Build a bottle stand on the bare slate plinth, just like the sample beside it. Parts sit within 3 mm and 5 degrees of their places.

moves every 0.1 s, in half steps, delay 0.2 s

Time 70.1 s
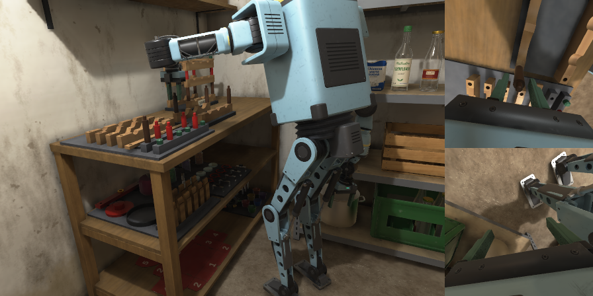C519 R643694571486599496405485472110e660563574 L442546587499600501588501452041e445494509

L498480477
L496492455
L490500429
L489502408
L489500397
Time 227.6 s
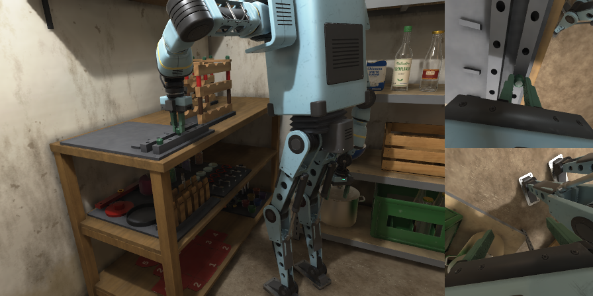C519 R639685576486599495407486466110e660555580 L456561506500600500588500452021e483475439

L491410553e473504521
L487416569e451504540
L486422579e440502552
L487426581e438500563
L485426582
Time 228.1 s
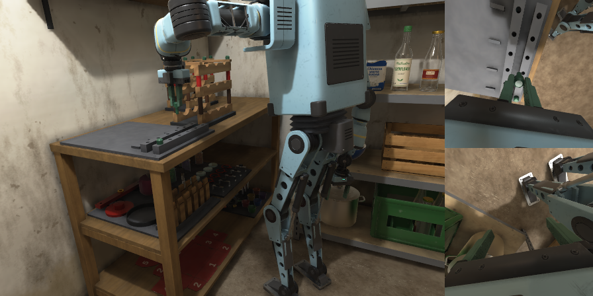C519 R639685577486599495407486466110e660555580 L454540518500600500588501452021e475476446

L485426580
L487426581
L487428581
L487426581
L485426580
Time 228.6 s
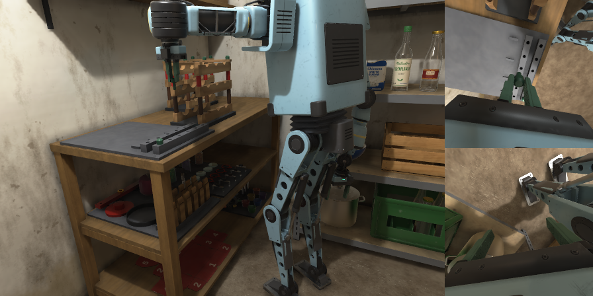C519 R639685576487599495407486466110e660555580 L450520540500600500588500452021e460474466

L485428580
L486432584e475466589
L484440591
L483452595
L483474595
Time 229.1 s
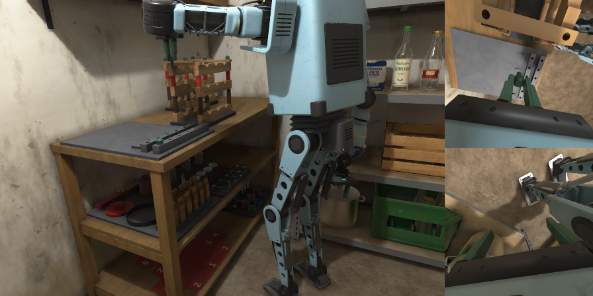C519 R639685577486599496407486466110e660555580 L446499565500600500588500452021e452466491

L484486586
L487496569
L490500551
L495506531
L496508516
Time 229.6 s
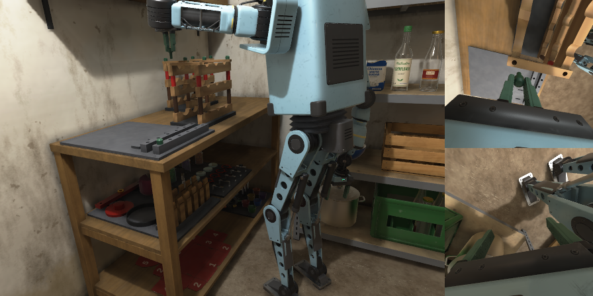C519 R639685576487599495407486466110e660555580 L442495586499600500588500452021e451463512

L497508505
hold
hold
hold
L500508500502498499500
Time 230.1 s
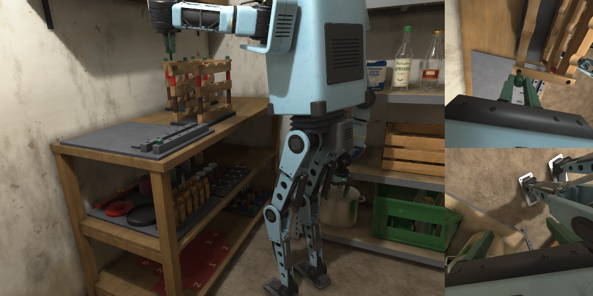C519 R639685576487599495407486466110e660555580 L442496588499600500588501452021e451463514

L499516502
L499518502e499500496
L501512502501500502500
L500508500
L500508500
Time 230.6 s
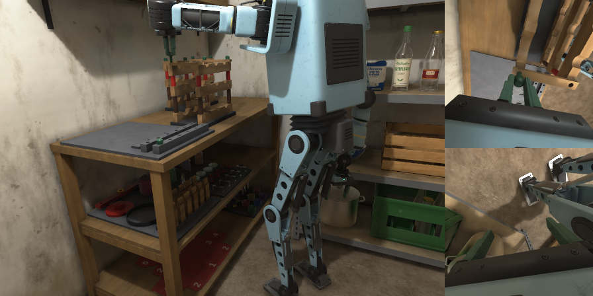C519 R640685576487599495407486466110e660555580 L442500588499600501588501453021e451464513

L500512500
L500510500
L500508500
L500508500
L500508500
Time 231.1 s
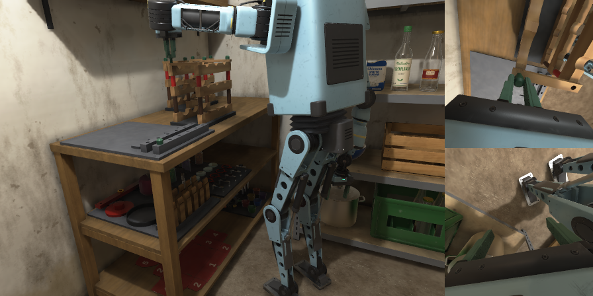C519 R639685576487599495407486466110e660555580 L442502588498600501588502453021e450465512

L500506500
L500506500
L500508500
L500506500
L500506500
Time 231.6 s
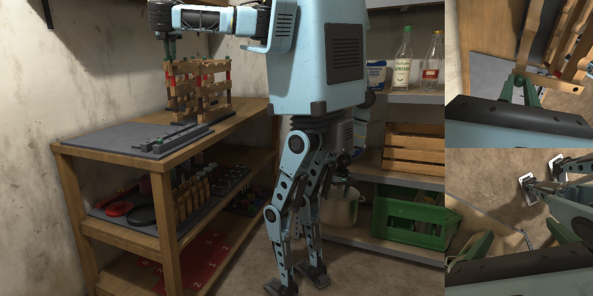C519 R639685576487599495407486466110e660555580 L442504588498600501588502453021e450466512

L500508500
L500508500
L498510501
L498510501
L500510500
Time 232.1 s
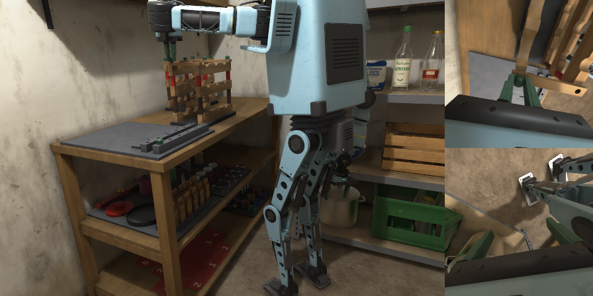C519 R639685576487599495407486466110e660555580 L441506588498600501588502453021e450467512

L500510500
hold
hold
hold
L500510500500500500521
hold
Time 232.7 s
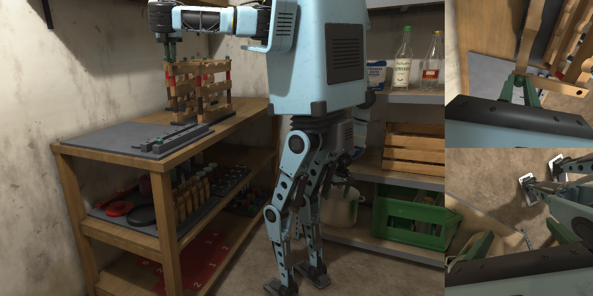C519 R640685576487599495407486466110e660555580 L442507588498600501588502453021e450467512

hold
hold
L500504500
L500498500
L498490501
L498474501
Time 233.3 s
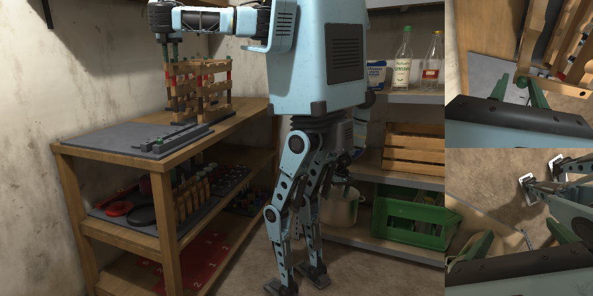C519 R640685576487599495407486466110e660555580 L442507588499600501588501453041e450467512

L500464500
L503472495
L502486485
L500496460
L501498433
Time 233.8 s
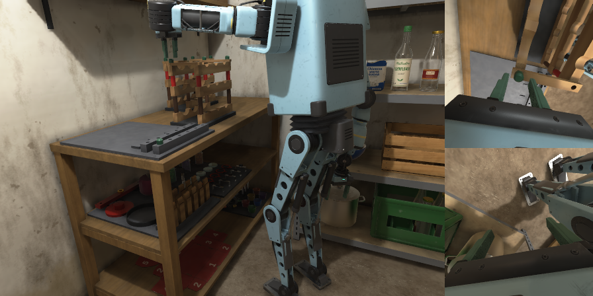C519 R639685577487599495407486466110e660555580 L442501587498600501588502453042e450465511

L502500410
L502500395
L502502389
L502506389498500499500
L503520393
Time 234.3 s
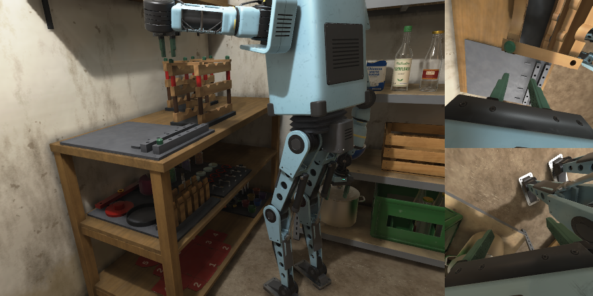C519 R639685576486599495407486466110e660555580 L442501563498600501588502453042e452468488

L502536395
L501550401
L501558406
L501564408
L502564410e559518417
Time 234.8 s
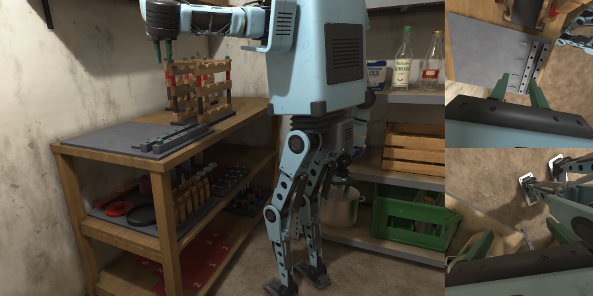C519 R639685576487599495407486466110e660555580 L442509538499600501588501453042e462474462

L502564410
L500564410
L501564408
L502564410
L502564410498500499500e563508454
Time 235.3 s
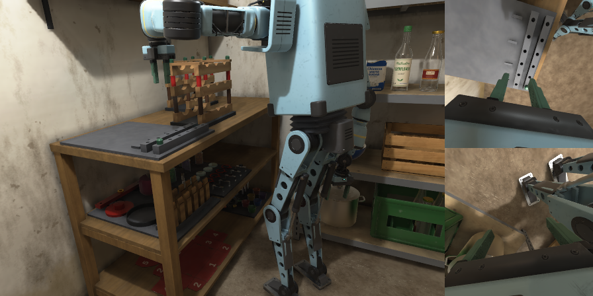C519 R639685576487599495407486466110e660555580 L443528510499600501588501452042e480477442

L500564410
L499568415
L501572422
L500574439e531504484
L499574456e515508493
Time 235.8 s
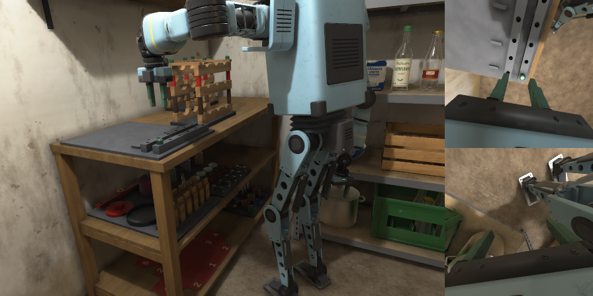C519 R639685576487599495407486466110e660555580 L443547487500600500588500452042e495477432

L499564477e500508500
L499552490
L499532498
L500518500
hold
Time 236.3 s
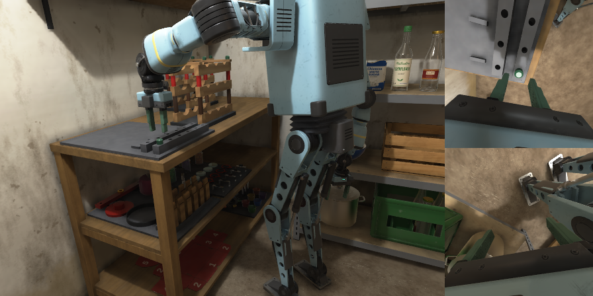C519 R639685576487599495407486466110e660555580 L443562481500600500588500452042e495479431

L500502500
hold
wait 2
L500502500
L500510500
L500518500
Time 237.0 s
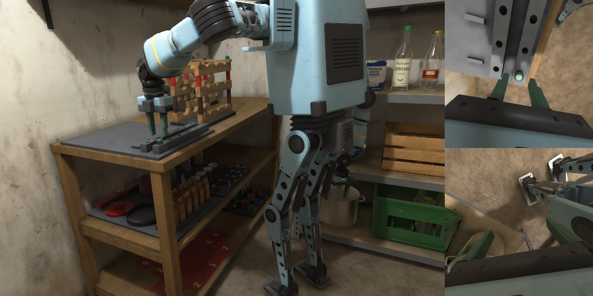C519 R639685576487599495407486466110e660555580 L443563481500600500588500452042e495479432

L500524500
L500526500
L500520500
L498512501
L500506500
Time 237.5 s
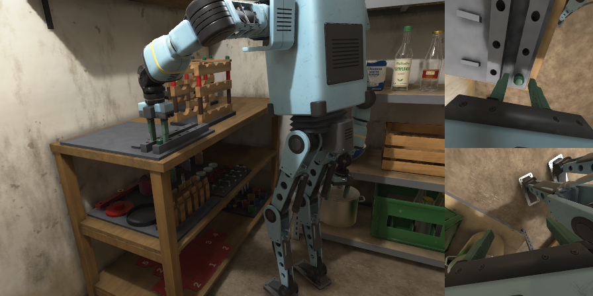C519 R639685576487599495407486466110e660555580 L443569481500600500588500452042e493479433

hold
hold
L500500500502500501460
hold
L500500500500500500500
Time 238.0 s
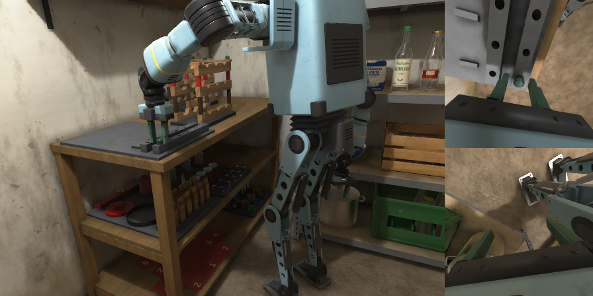C519 R639685576487599495407486466110e660555580 L443569481500600500588500452033e493479433

hold
hold
hold
L500494500e504508499
L500484500
L500458500
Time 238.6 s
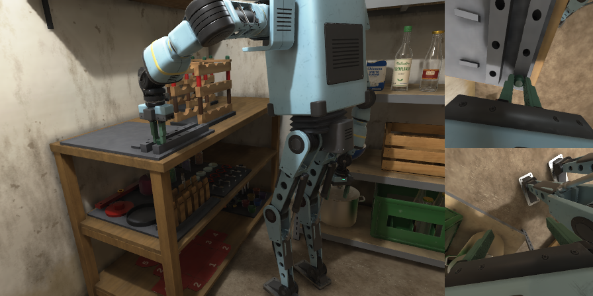C519 R639685576487599495407486466110e660555580 L443569481500600500588500452021e493479433

L502434501
L507414517e518492490
L512408532e509496495
L516410552e493498504
L522418564e478498511
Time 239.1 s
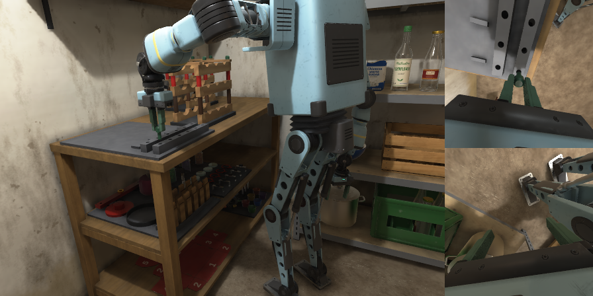C519 R639685576486599495407486466110e660555580 L444553483499600500588501452021e497478430

L525422576e464498519
L526424580e457498524
L526428580e447500533
L526428578
L524426578
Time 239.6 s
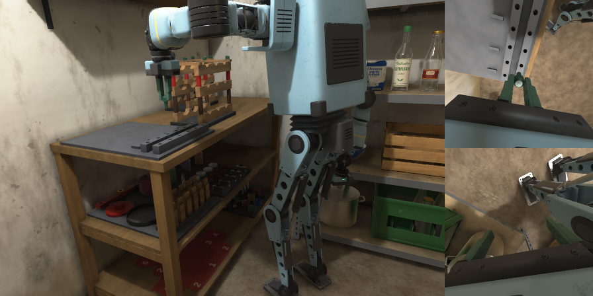C519 R640685576487599495407486466110e660555580 L450532502499600500588501452021e488477436

L526428578
L526426578
L526426578
L524428580
L525432582
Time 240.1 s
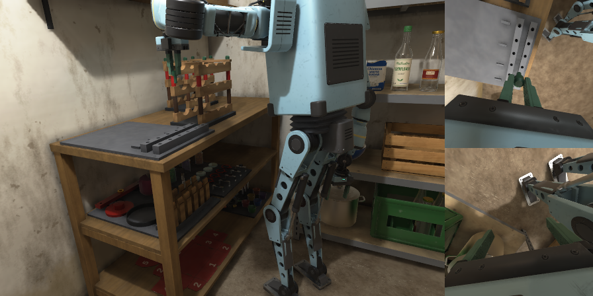C519 R639685576487599495407486466110e660555580 L457512523499600500588501453021e471475451

L529442587
L530454593
L532472599e456472601
L533488601
L532496597
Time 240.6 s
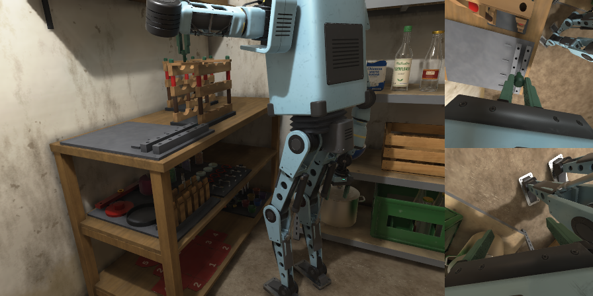C519 R639685576487599495407486466110e660555580 L464496546499600500588501453021e455469477

L529502587
L520502567
L515502548
L509504529
L504506513
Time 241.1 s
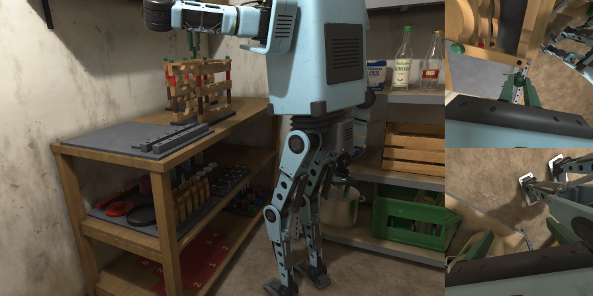C519 R639685576487599495407486466110e660555580 L472495568499600500588500453021e451465499

L501506504
L500506500
hold
hold
hold
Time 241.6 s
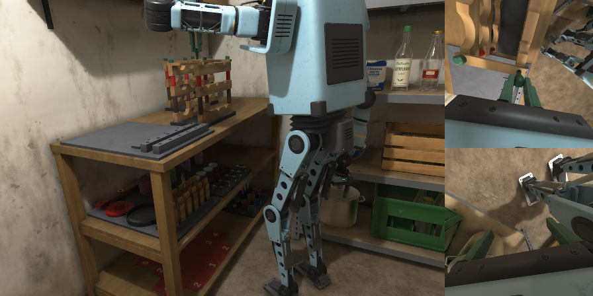C519 R639685576487599495407486466110e660555580 L473497571499600500588501453021e450465500

L500508500
L500514500
L500516500502502499500
L500512500
L502510499500500500500
L502510499
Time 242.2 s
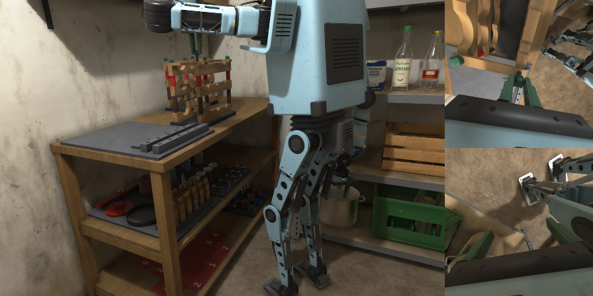C519 R639685576487599495407486466110e660555580 L473500571500600501588501452021e450467499

L501510502
L498510501
L500508500
L500506500
L500506500
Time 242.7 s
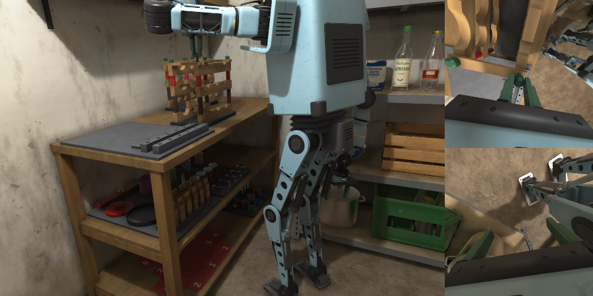C519 R639685576487599495407486466110e660555580 L473502571500600501588501452021e450468499

L500506500
L500506500
L500508500
L500508500
L500508500
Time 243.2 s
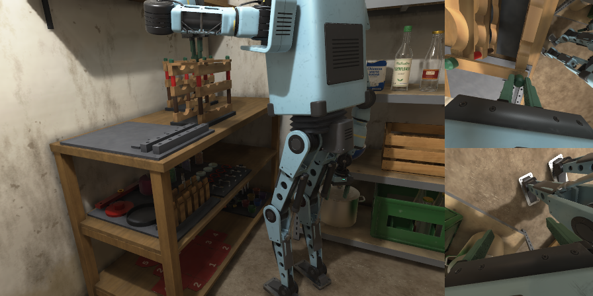C519 R639685576487599495407486466110e660555580 L473504571500600501588501452021e450468499

L500510500
L500512500
L500510500
L500508500e501496496
L500508500
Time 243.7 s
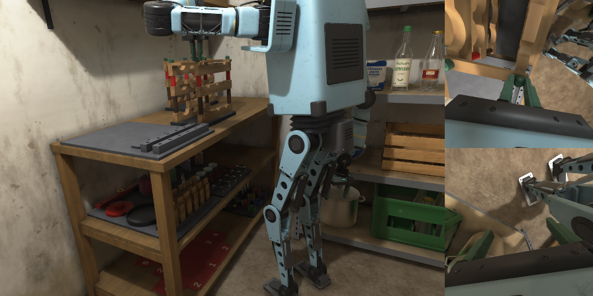C519 R639685576487599495407486466110e660555580 L473506571500600501588501452021e450469499

hold
hold
L500508500500500500521
hold
hold
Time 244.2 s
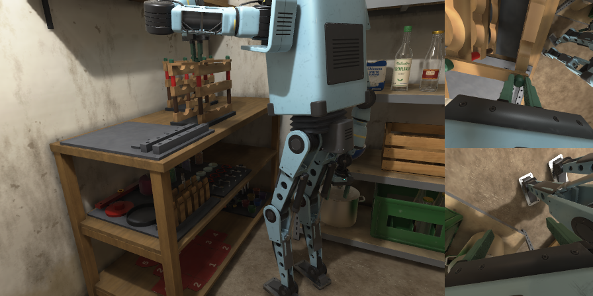C519 R640685576487599495407486466110e660555580 L473507571500600501588501452029e450469498

hold
L500498500
L500492500
L499476498
L496456495
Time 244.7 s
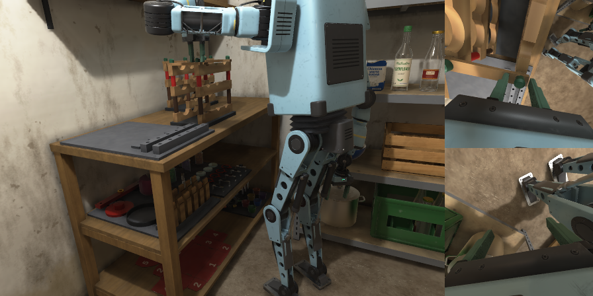C519 R639685576487599495407486466110e660555580 L473507571499600501588501452042e450469498

L485452484
L472460469
L454474451500500500540
L441488436500500500540
L434496428500500500540
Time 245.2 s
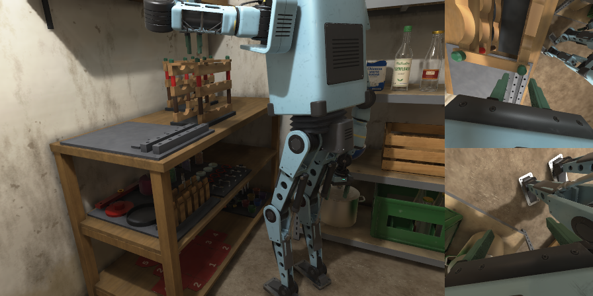C519 R639685577487599495407486466110e660555580 L468497567499600501588501452042e451467492

L432500427500500500540
L435500432500500500536
L444500440
L459502454
L475500472
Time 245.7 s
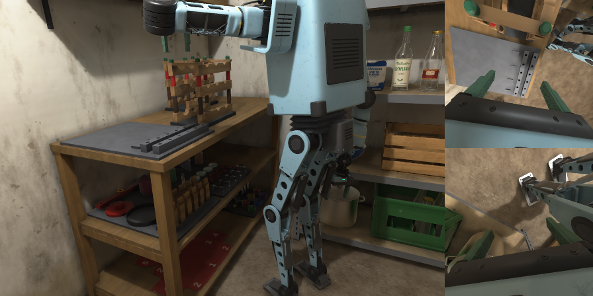C519 R639685576487599495407486466110e660555580 L450496547500600502588501452110e456470474

L488500489
L495500497
hold
hold
hold
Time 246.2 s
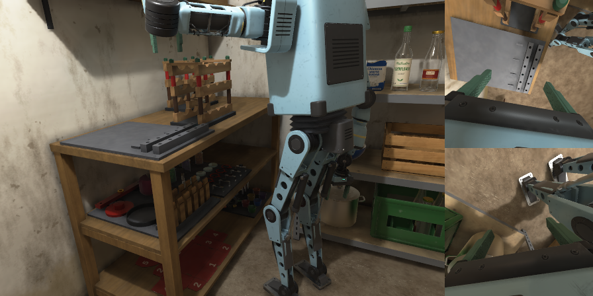C519 R639685576487599495407486466110e660555580 L446496543500600501588501452110e457471471

hold
hold
hold
hold
hold
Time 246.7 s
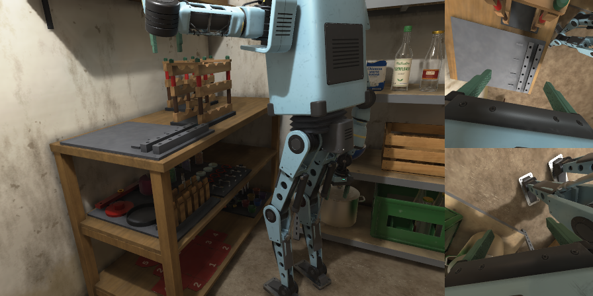C519 R639685576487599495407486466110e660555580 L446496543500600501588501452110e457471471

hold
hold
hold
hold
hold
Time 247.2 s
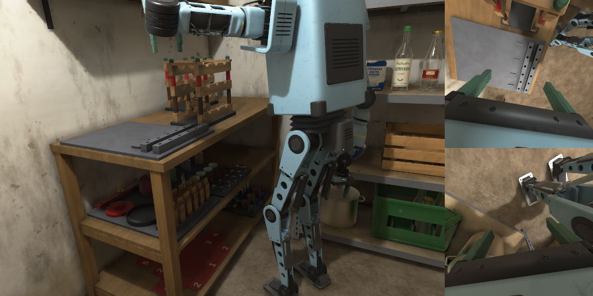C519 R639685576487599495407486466110e660555580 L446496543500600501588501452110e457471471

done
